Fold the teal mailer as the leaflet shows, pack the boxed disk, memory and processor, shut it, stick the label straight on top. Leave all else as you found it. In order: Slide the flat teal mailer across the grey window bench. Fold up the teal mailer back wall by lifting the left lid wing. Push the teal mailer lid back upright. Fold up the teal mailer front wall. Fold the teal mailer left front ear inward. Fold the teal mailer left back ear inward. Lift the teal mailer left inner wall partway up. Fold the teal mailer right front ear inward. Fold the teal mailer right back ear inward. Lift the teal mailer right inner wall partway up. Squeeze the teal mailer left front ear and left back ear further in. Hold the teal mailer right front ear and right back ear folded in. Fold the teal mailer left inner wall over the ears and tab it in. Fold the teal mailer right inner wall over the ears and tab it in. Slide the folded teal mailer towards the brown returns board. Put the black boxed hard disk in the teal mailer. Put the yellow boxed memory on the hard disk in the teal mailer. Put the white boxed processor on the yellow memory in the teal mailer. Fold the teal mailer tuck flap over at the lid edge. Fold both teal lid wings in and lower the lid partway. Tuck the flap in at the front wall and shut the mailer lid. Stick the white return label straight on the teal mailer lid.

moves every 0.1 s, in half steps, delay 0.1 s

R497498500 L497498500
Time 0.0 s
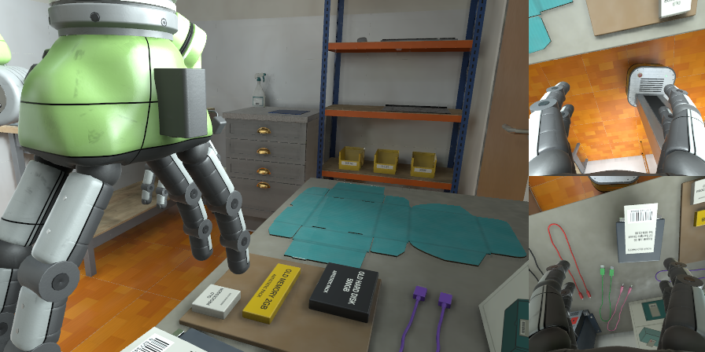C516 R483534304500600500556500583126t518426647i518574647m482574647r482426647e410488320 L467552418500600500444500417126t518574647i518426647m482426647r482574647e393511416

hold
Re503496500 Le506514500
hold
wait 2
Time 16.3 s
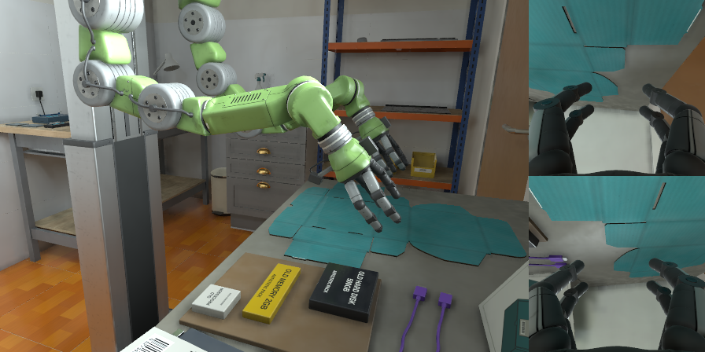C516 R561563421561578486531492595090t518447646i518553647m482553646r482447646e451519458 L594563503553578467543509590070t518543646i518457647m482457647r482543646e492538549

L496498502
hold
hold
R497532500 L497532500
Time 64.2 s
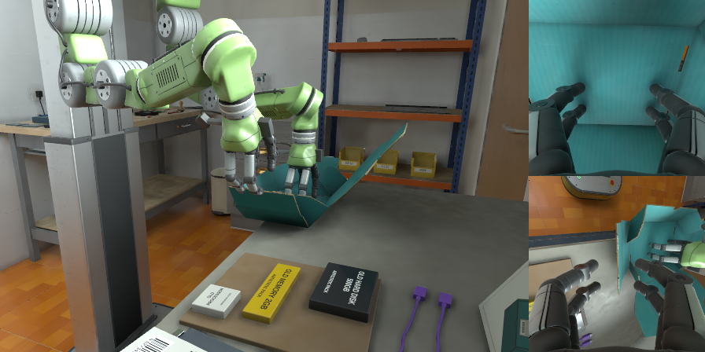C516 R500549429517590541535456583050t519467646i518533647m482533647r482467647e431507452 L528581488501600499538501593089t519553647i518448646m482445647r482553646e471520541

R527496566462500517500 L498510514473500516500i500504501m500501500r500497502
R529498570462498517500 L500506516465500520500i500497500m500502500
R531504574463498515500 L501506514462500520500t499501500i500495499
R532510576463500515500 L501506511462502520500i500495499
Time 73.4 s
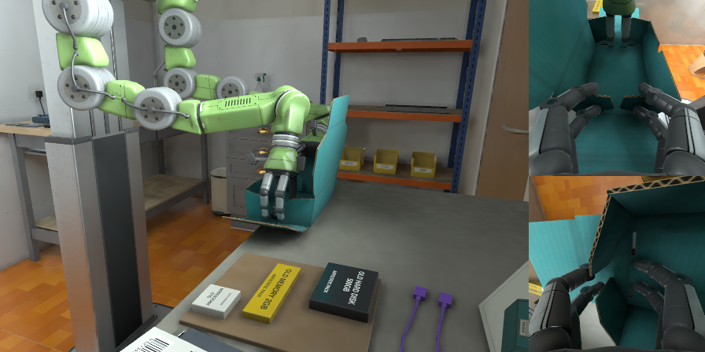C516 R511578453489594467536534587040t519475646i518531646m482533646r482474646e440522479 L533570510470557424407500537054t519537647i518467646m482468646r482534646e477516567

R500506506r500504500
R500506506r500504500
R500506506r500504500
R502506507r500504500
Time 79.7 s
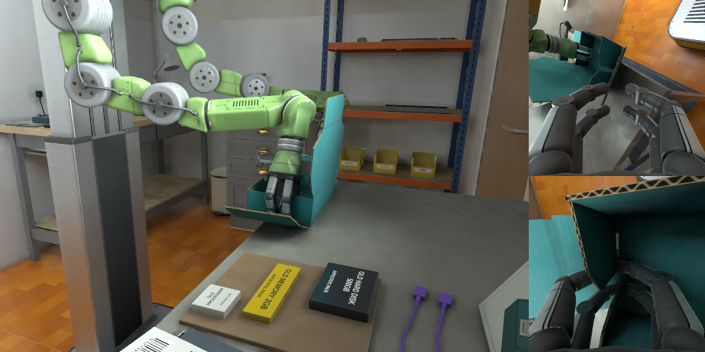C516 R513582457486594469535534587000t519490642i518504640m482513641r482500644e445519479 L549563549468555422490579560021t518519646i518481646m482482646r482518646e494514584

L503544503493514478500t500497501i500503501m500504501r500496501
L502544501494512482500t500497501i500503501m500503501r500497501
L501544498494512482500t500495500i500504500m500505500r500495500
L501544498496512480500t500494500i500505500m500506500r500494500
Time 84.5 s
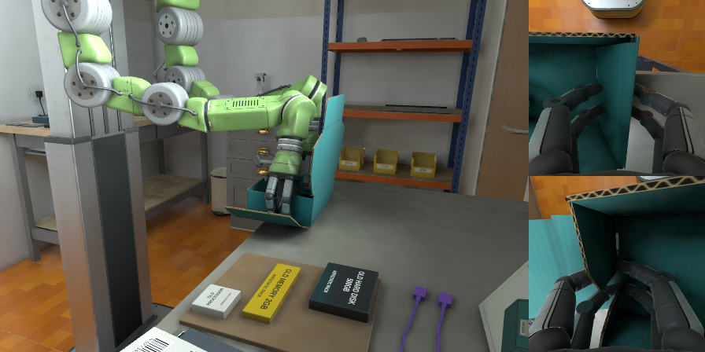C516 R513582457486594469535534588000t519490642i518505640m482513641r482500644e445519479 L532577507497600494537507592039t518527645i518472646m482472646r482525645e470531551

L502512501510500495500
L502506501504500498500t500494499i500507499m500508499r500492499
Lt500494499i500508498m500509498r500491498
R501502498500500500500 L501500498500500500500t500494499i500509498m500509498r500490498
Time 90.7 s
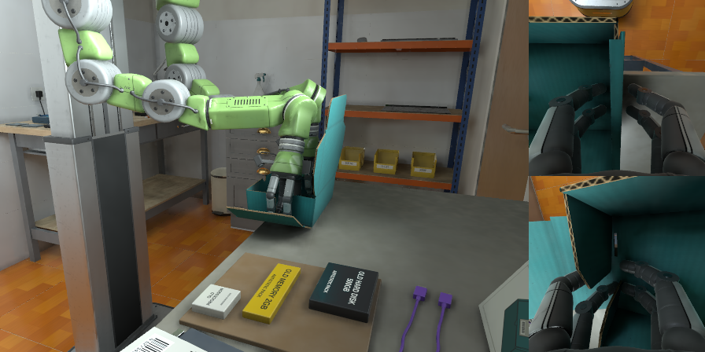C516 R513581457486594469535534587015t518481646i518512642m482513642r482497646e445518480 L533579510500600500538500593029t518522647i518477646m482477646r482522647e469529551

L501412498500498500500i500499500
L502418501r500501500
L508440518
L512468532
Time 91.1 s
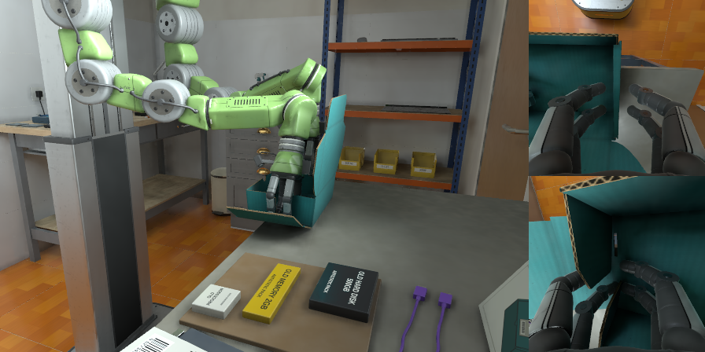C516 R513581457486594469535534587015t518481646i518512642m482513642r482497646e445518480 L533562510501600500537500593032t518524647i518476646m482476647r482524647e471521550

Re501510498 L509502526e498484514
L505520510
L500528500
L500524497
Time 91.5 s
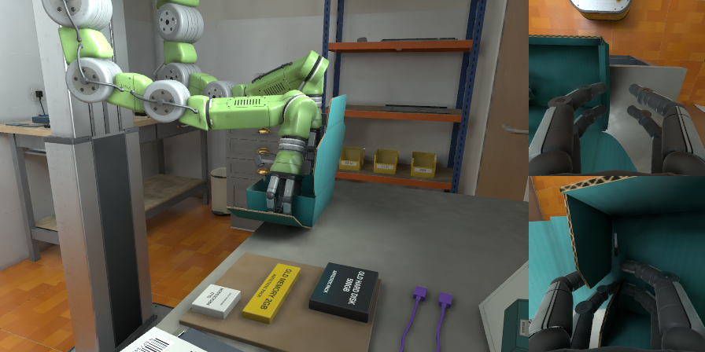C516 R513581457486594469535534587015t518481646i518512642m482513642r482497646e445518480 L535562515500600500537500593032t518524647i518476646m482476647r482524647e471520552

L500524497
L500530500i500498501m500498501
L500530503503498500500i500497502m500496502
Li500495503m500495503
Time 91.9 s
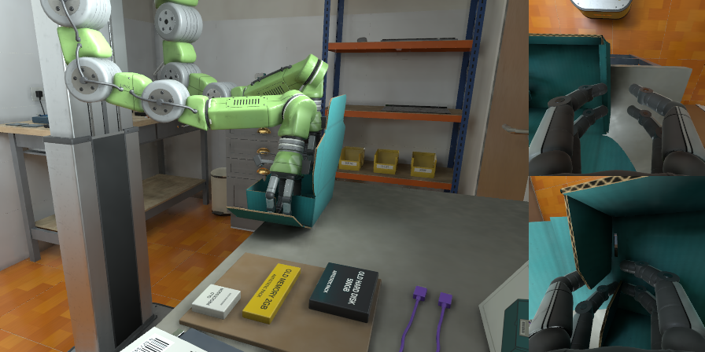C516 R513581457487594469535534587015t518481646i518512642m482513642r482497646e446518480 L535564514501600498537501593029t518524647i518479644m482479644r482524647e471521552

Li500495504
Li500494505m500494504
Lm500494504
Li500493505m500493504
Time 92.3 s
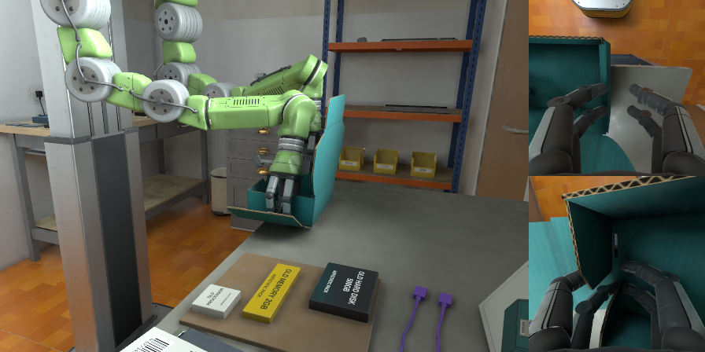C516 R513581458487594469536534587015t518481646i518512642m482513642r482497646e446518480 L535564514501600498537502593030t518524647i518478645m482478645r482524647e471521552

hold
Li500493504m500492503
R487524494502498507500r500503499 Li500492504
R484508481500496503500t500499500i500509503m500508504r500494500 Lm500492503
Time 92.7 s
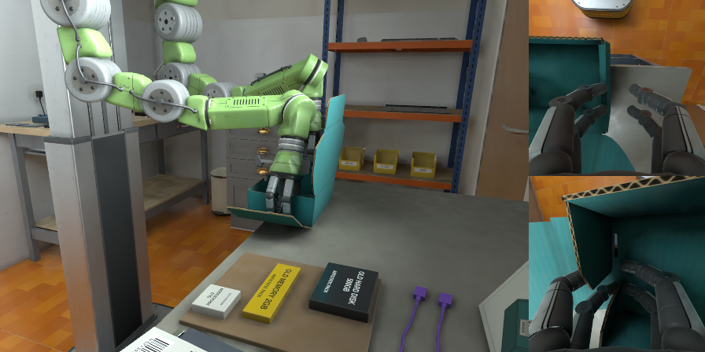C516 R513581458487594469535534587015t518481646i518512642m482513642r482497646e445518479 L535564514500600498537502593030t518524647i518478646m482478646r482524647e471521552

R485480474503496500500t500497501i500510504m500509505r500484501 Li500492504m500491503
R491446479511498496500t500497501m500508504r500481501 L500530500i500491504
R500414487519500493500t500497501i500505502m500505502r500485501
R504404493522500493500i500502501 Lm500491503
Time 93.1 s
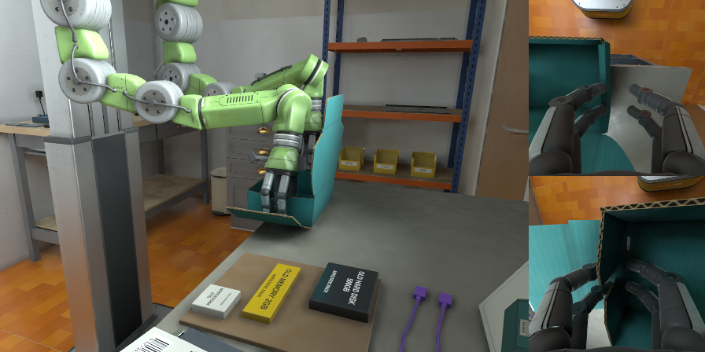C516 R511576454489595472534530589027t518478646i518521646m482521646r482485647e442518478 L535563514500600498537502593031t518524647i518478646m482478646r482524647e471521553

R500418487525500493500t500501500i500500501m500501500r500497500 Li500490504m500490503
R495448472530500489500t500501500i500499500m500499500
R488472458537502487500t500502499i500497499m500497499r500504499 L498516493t500504500i500484504m500484503r500505500
R487484451540502487500t500501500i500498500m500498500r500501500 L493486475t500505500i500483504m500483503
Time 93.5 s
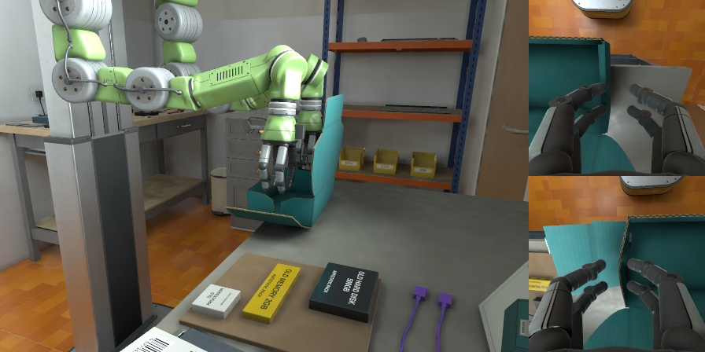C516 R509559451497600493536508593028t518478647i518522647m482522647r482478647e437510471 L535563514500600498537502593032t518524647i518477646m482477646r482524647e471520552

R485486450539500486500t500502499i500497499m500497499r500503499 L485468444i500483503m500484502
R479486448537500485500t500503500i500495499m500495499r500504499 L477466417t500504500i500496499m500499498r500504500
R470486443537500485500t500501500i500499500m500499500r500501500 L469490407t500504500i500504497m500504498r500504500
R467492437539500486500t500502499i500496499m500496499r500504499 L470512413m500505498r500504500
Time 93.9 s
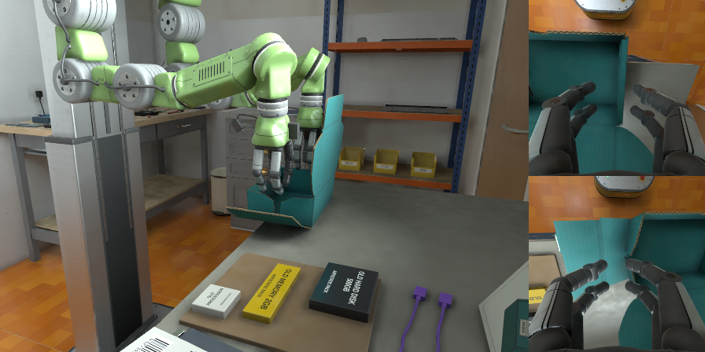C516 R507557441507598521536478591022t518481646i518518646m482518646r482482646e434508462 L532559502500600500537500593051t518530647i518463649m482463648r482530647e472516545

R470498431539500486500t501500500i500500501m500500501r500500501 L480530435
R472504428539500486500t500503499i500496499m500496499r500504499 L491550468
R472510431537500485500t500501501i500500501m500500501r500500501 L498566493
R474522438537502485500t500502500i500496499m500496499r500504499 L500570503
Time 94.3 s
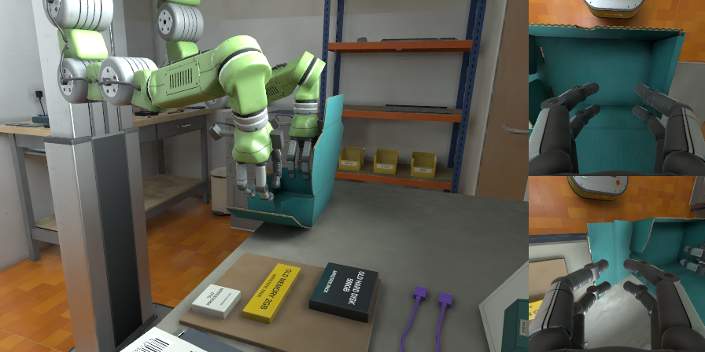C516 R501556427517587547532450581018t519482646i518516646m482516646r482484646e433505448 L529567490500600501536499593050t518532647i518467647m482467647r482533647e472519541

R478538452537502485500t500499501i500500501m500500501r500500501e505514430 L499564504e497520503
R483560467536500486500 L497554503
R487574478533500486500t500503499i500496499m500496499r500504499 L497546503
R492574485530502486500t500501500i500498500m500499500r500501500 L500534503
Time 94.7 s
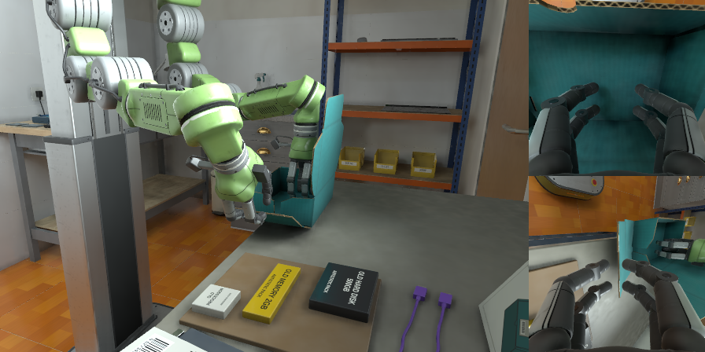C516 R498565418525569568525428564017t519482646i518516647m482516647r482484647e435508434 L529579491500600500536500593050t518533647i518467647m482467647r482533647e471522542

R494568489526502488500t500504500i500496500m500497500r500504500 L500526503
R495544496514502493500t500503501m500498501e512504465 L498524506e503522500
R500518500504500498500t500504500 L498524506
Rt500503499i500495498m500495498r500505498e500512503 Le499514502
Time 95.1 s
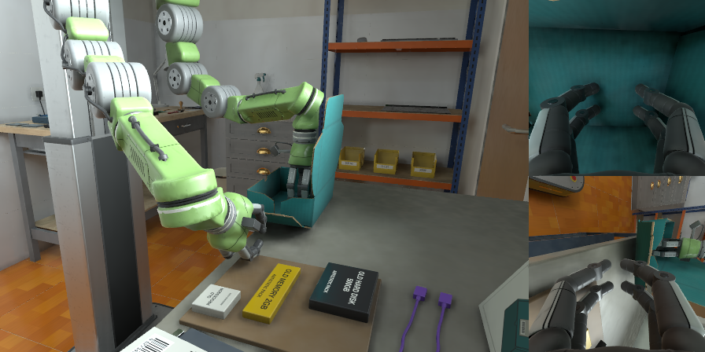C516 R496575416530556578520417552010t519486646i518512646m482513647r482488646e438509426 L529581490501600500537500593049t518533647i518468646m482468646r482533646e471523542

Rt500501500i500500501m500499500r500501500
Ri500501500r500499500
Ri500502501m500502501r500498501 Lm500499501
Li500499502
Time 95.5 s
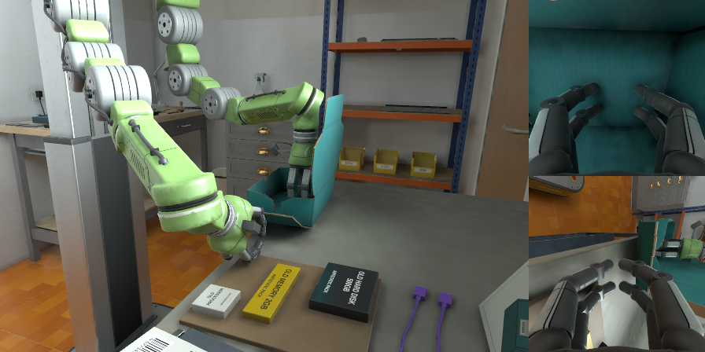C516 R496576417530556578520417552007t519488646i518511646m482511647r482489646e438510426 L529581490501600500537500593049t518533646i518468646m482467646r482533646e471524541

Li500498502
Lt501501501r500499501
R503502503
hold
Lt500501500
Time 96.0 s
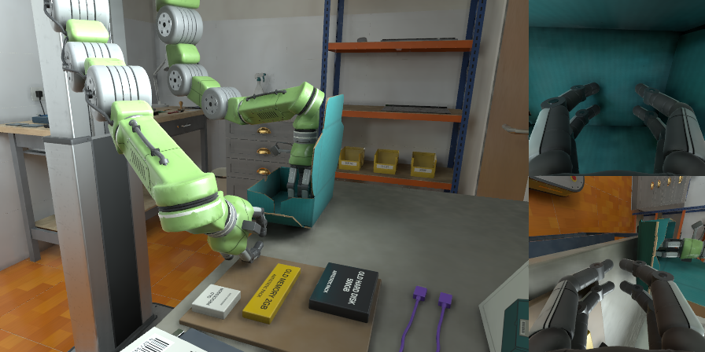C516 R497576417529556578520417552007t519488647i518511647m482512647r482489646e438510426 L529581490501600499537500593049t519533647i518468646m482467647r482533647e472524541

hold
Li500497502
R505498515t500496500i500505500m500504500r500495500 Lm500498501
R514496539504502498500e492526530
R521494558508502497500t500495500i500505500m500505500r500495500e492534543 Li500496502
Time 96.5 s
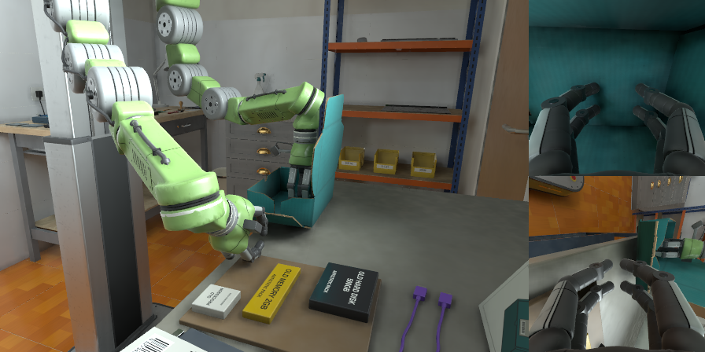C516 R497576418530556578520417552011t519486647i518513647m482513647r482487646e438511427 L529581490501600499537500593049t519533647i518468646m482467647r482533646e472524541

R523494565511500496500t500494500i500506500m500507500r500494500e495528543
R523482562511500496500t500496500m500505500 Le499514502
R521468552508500497500t500492500i500511500m500510500r500491500 Lm500498500r500500501
R519456548507500498500t500496500i500505500m500505500r500496500 Lt499501500
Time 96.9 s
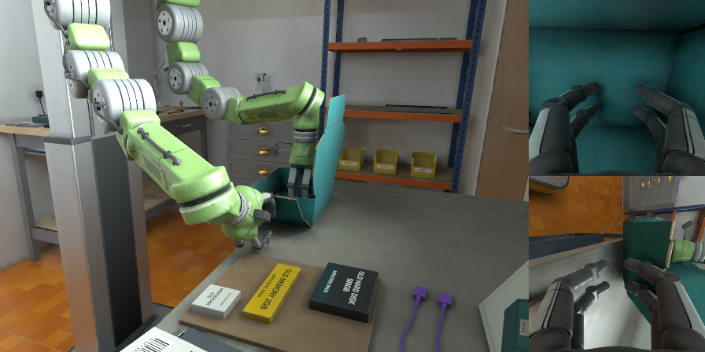C516 R502573431532550581519413546024t519480647i518519647m482520647r482480646e436516435 L529581490501600499537501593049t519533647i518468647m482467647r482533646e472524541

R519454548t500492500i500509500m500508500r500492500 Li500496501
R521462550t500497500i500504500m500503500r500496500 Li500495502
R521470550500500500500t500492500i500510500m500508500r500492500
R520478547497500500500t500493500i500512500m500508500r500492500 Li500495502
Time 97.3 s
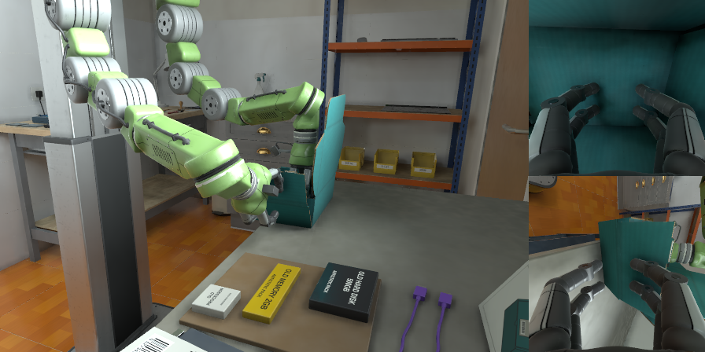C516 R506564442532548582518412544040t519472647i518528647m482527647r482472647e434516444 L529581490501600499537500593050t518533646i518468646m482467647r482533646e472525541

R519484545496500502500i500512500
R519488543493500502500t500498500m500503500r500497500
R517492544488500505500m500501500 Lr500501501
R517496541481500507500t500499500i500504500m500501500r500499500 Lt501500500
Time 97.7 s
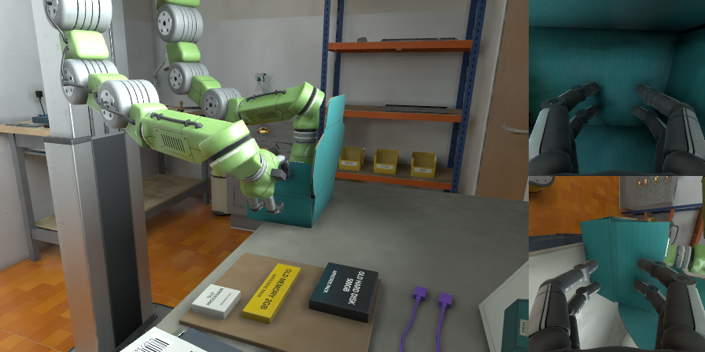C516 R509561449531552579520415548055t519466647i518537646m482533647r482466647e433517449 L529581490501600499537500593050t518533646i518468646m482467647r482533646e472525541

R515502537474500512500
R514506533467500514500t500498500m500503500r500498500
R512510526464498514500i500501500r500498500 Li500494502m500499500
R510508519471498512500i500497500m500505500
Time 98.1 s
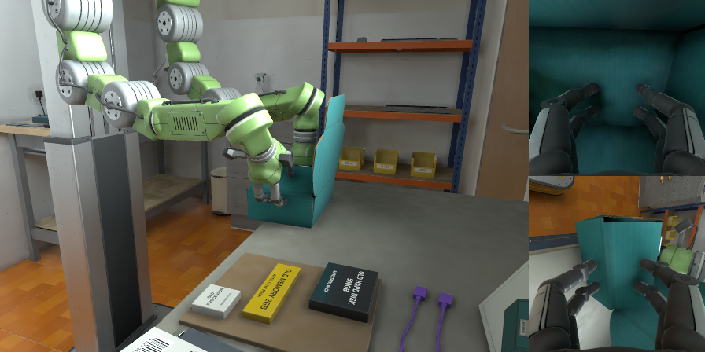C516 R512563456526571565527430566059t519465647i518540646m482533646r482465647e432518458 L529581490501600499537500593050t519533646i518468646m482467647r482533646e472525541

R505506510m500505501
Ri500497500
Rm500504501 Lt499500501r500502501
hold
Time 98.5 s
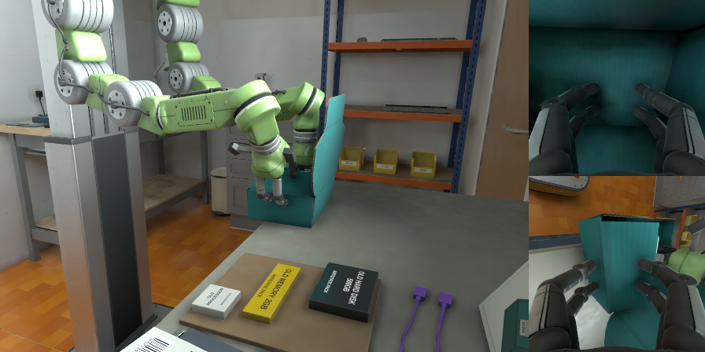C516 R512563457523576561528435570057t519464647i518537646m482536646r482464646e433518460 L529581490501600499537500593050t519533646i518467646m482466646r482532646e472525541

R502504504493500502500 Lm500500501
R505510510483500507500i500499500 Li500494502
R505516512477500509500m500501500
R505518512474500512500 Lr500502501
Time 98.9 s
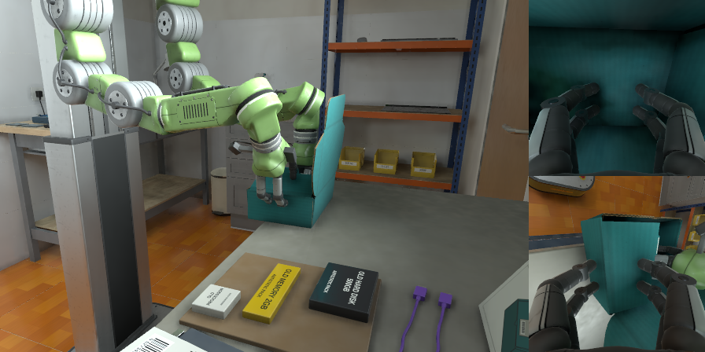C516 R513565458521582554530442576056t519464647i518537646m482538647r482464646e433518462 L529581490501600499537500593050t518533647i518467646m482467647r482533647e472524541

R504518511474500512500t500501500i500498500m500499500r500502500 Li500493502
R503520508472500511500t500505499i500493499m500493499r500507499 Lr500503501
R503522505472500511500t500512498i500484498m500483497r500516497 Lm500501500
R503522505472500511500t500519495i500472493m500472493r500527493
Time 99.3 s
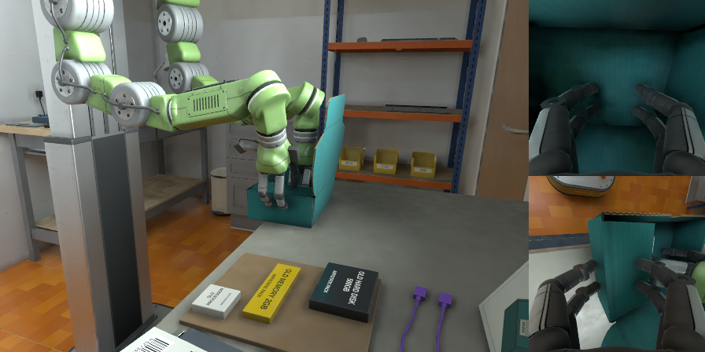C516 R513568459515591539534458584051t519467646i518534646m482535646r482468646e434519465 L529581490501600499537500593050t518533647i518467647m482466647r482532647e472525541

R503524505475500510500t500511497i500483496m500483496r500516496
R503526505475498510500t500502500i500498500m500499501r500506500
R503530508475498510500m500505502r500503500 Lt500500499r500503501
R503534508475500510500t500499501m500504502 Li500492502
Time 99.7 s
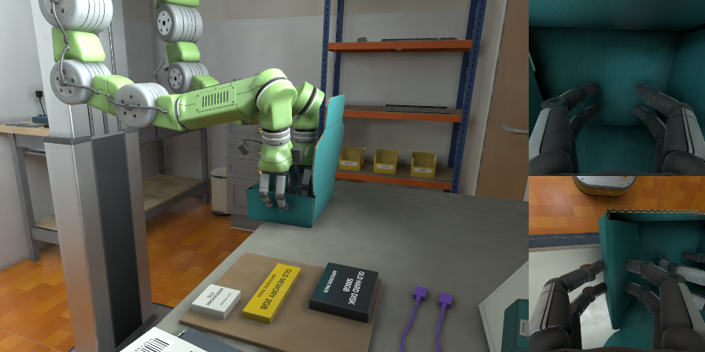C516 R513572458508597522536477590027t519477644i518520643m482521644r482478644e435519469 L529581490501600500536500593050t518533647i518468647m482467647r482533647e472524541

R502532507475500510500t500503500i500499501m500499500r500506499
R502530504475500510500t500511498i500489498m500489498r500515497 Li500492502
R502524501479500509500t500511498i500487497m500487497r500516496
R500518500488500505500t500512497i500487496m500487497r500517495 Li500492502
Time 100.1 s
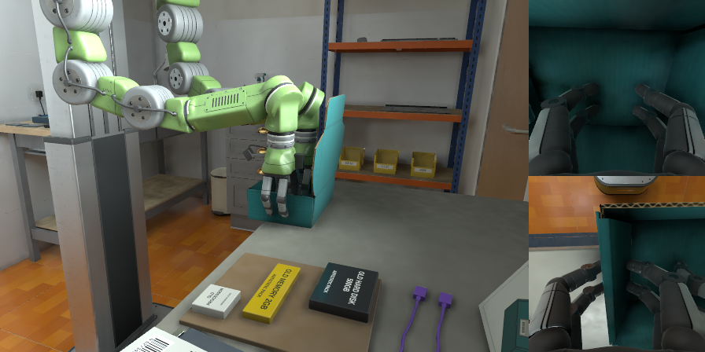C516 R513577458501600504537496593022t519480644i518518644m482519644r482480644e437521472 L529581490501600499537501593050t518533646i518468647m482467647r482533647e472525541

R499514502495498503500t500511497i500489497m500490497r500517495
R498514499i500487496m500488496r500517494 Lr500504501
R498512496t500511496i500486496m500487496r500518494 Lr500504501
R498512496502500501500t500512496i500484495m500485495r500519493 Li500492502
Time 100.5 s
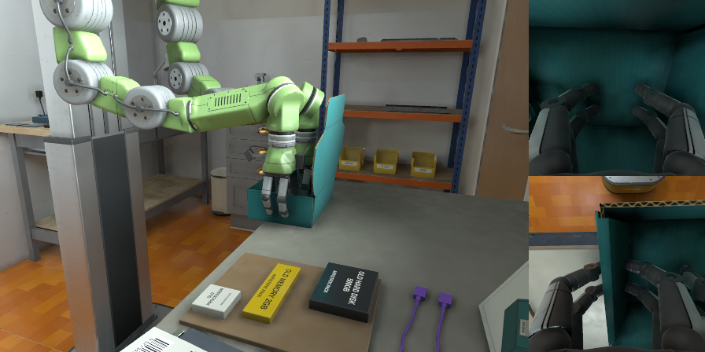C516 R512578458500600500537500593019t519482644i518517644m482517644r482483644e438521473 L529581490501600499537501593050t518533646i518467646m482467647r482532646e472525541

R498510496t500512495i500483494m500484494r500520492
R497510495t500512495i500481493m500483494r500520492
R497508495t500513494i500480492m500481493r500521491
R497508495i500479492r500522491 Li500492502
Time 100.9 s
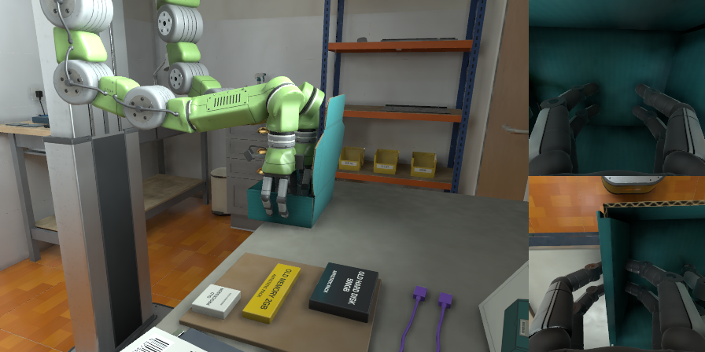C516 R512578457500600500537500593018t519484644i518518644m482518644r482484644e438521473 L529581490501600499537501593050t518533646i518467646m482467647r482532646e472525541

R497508492t500514494i500477491m500479491r500523490 Lt500500501r500505502
Rt500515494i500476490m500478491 Lr500506502
Rt500515493i500475489m500476490r500524489 Lm500502499
R498506496t500515493i500474488m500476489r500524488
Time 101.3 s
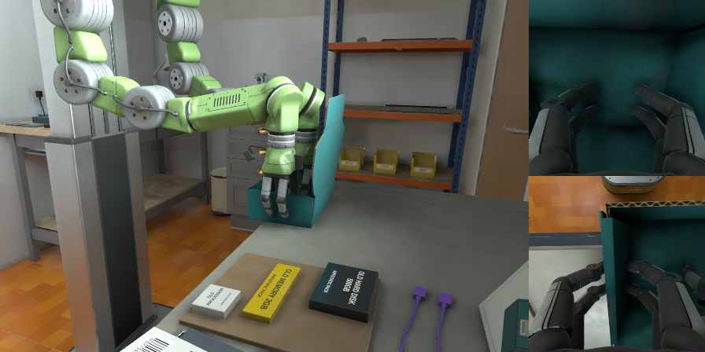C516 R512578457500600500537500593014t519486644i518516643m482516643r482486643e438521473 L530581490501600499537501593050t518532647i518466647m482467647r482532646e472525541

Ri500478490m500479491r500523488 Lm500501500
Ri500485493m500486494r500520490 Lm500499500r500507501
Rt500513493i500482491m500483492r500522488
R500498500i500480490m500482491r500523487 Lm500499500
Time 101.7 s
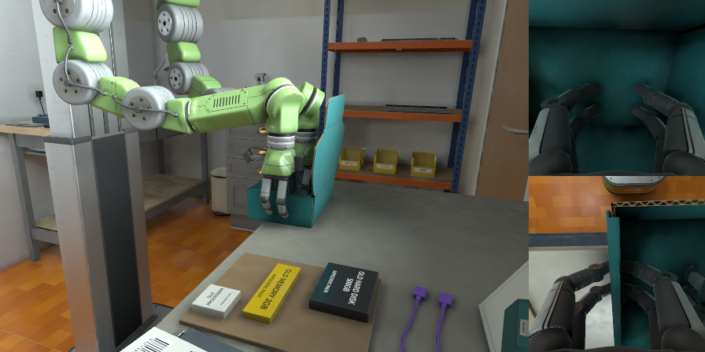C516 R512578456499600500537500593004t519489642i518509641m482509642r482490642e437521473 L529581490501600499537500593050t518533647i518467646m482467646r482533647e472525541

R500496500t500514492i500479489m500481490r500524486
R500494500m500480490r500525486
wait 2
R500496500t500512494i500482491m500483492r500521489
R502500501t500506498i500490496m500492497r500513495 Li500491502r500507502
R502502501t500501500i500497499m500499500r500506498 Lr500507501
R500506500t500498500i500501500m500503501r500502499 Lt500500499
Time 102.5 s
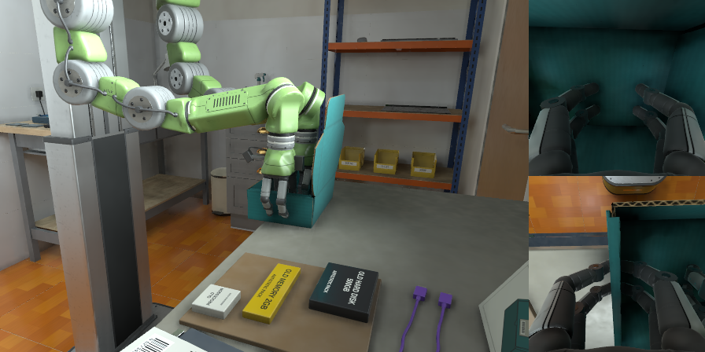C516 R512578456500600500537500593005t519489643i518510642m482510642r482489643e437521473 L529581490501600499537500593050t518533647i518467646m482467646r482533647e472524541

R500510500t500497501i500504502m500505502r501500500
R500512503t500496501i500505502m500506502r500498501
R500510503t500500501i500499501m500499500r500501501
Rt500501501i500498500m500499500r500501501 Lt500500501r500507502
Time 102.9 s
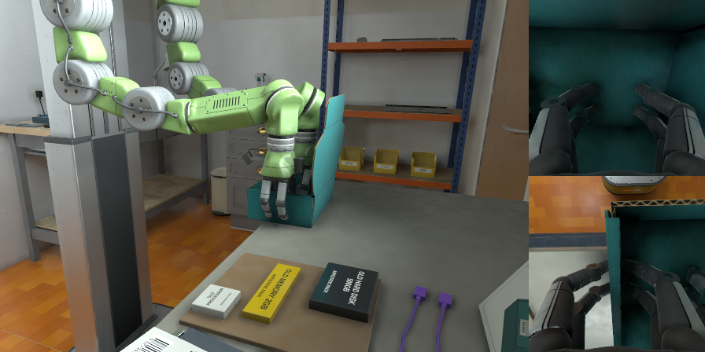C516 R512580456499600500537500593012t519485644i518514644m482515644r482487644e437522473 L529581490501600499537501593050t518533646i518467646m482467646r482533646e472525541

Rt500500501i500499500m500499500r500501501
Rt500500501i500500501 Li500490502
Rm500500501
L502500501500500500500
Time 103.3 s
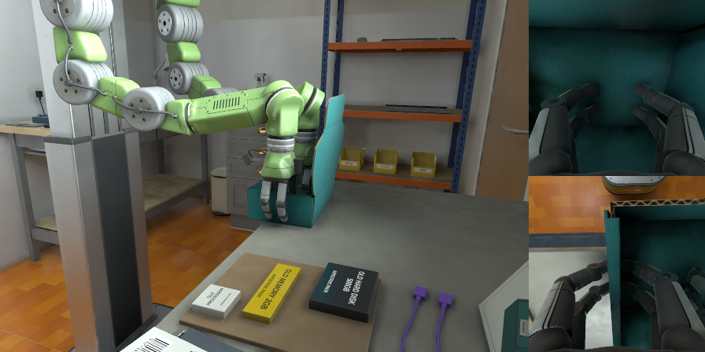C516 R512580456499600500537500593010t519486645i518513645m482514644r482487645e437522473 L529581490501600499537500593050t518533647i518467646m482467646r482533646e472525541

Rt500501500i500499500r500502500
Rm500499500 L500502500
Rt500501500r500502500 Li500498500r500502500
Rt500501500i500499500m500499500r500502500 Li500499500r500501500
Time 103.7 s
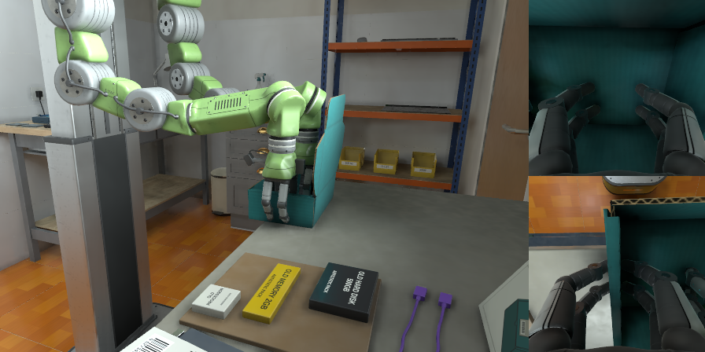C516 R512580456499600500537500593009t519487645i518512645m482513645r482488645e437522473 L530581490501600499537501593056t518533647i518461648m482467646r482538648e472524541

Li500501500r500499500
Rm500499500 L493512505i500502500
R497500500498500499500t500501500 L491526508502498501500i500503500r500497500
L489530509i500504500
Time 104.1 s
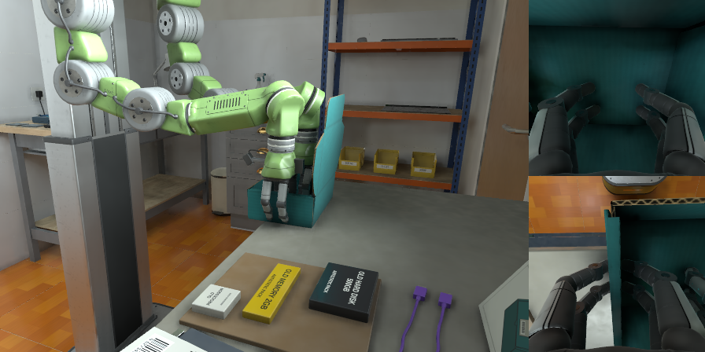C516 R512580456500600500537500593009t519487645i518513645m482513645r482488645e437522473 L530581490501600499537501593056t518533647i518462647m482467646r482538647e471525542

R497500500 L489530509i500501500r500499500
Ri500498500 L489530509t500496499i500506499m500505499r500494499
hold
Rr500502500
